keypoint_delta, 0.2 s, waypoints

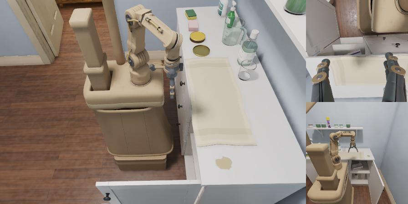R 50 675 617, 0 100 0, -1 0 100, 106, tips 0 -63 122, 10 62 123, -10 62 123. Camera 1749, -3 79 61, 100 4 0

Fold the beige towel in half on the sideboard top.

R538518559471499502528500496t500502500i500498500m500498500
